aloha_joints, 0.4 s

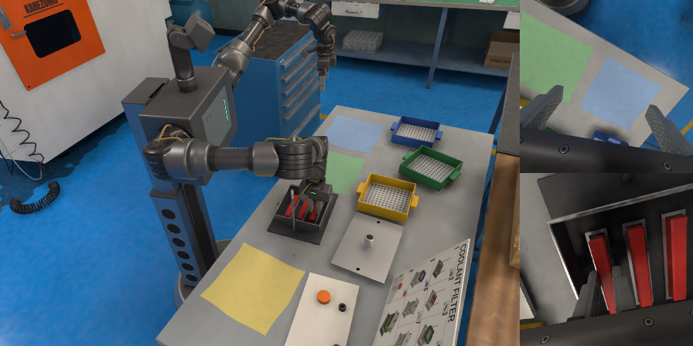R joints 96 1 -118 96 -61 3 -78, 476 -36 43, 0 0 -100, -99 14 0, 17. L joints 149 55 -141 110 -81 29 133, 436 460 309, 0 0 -100, 0 100 0, 110. Torso joints 748. Base. Camera 619 -991 1041, -26 72 -64, 96 26 -9
[2.594, 0.952, -2.457, 1.919, -1.417, 0.498, 2.325, 1.00, 1.674, 0.026, -2.065, 1.675, -1.070, 0.057, -1.360, 0.16, 0.748, 0.000, 0.000, 0.000]

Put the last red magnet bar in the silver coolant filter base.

[2.594, 0.952, -2.457, 1.920, -1.417, 0.498, 2.326, 1.00, 1.672, 0.026, -2.067, 1.673, -1.066, 0.055, -1.367, 0.00, 0.748, 0.000, 0.000, 0.000]
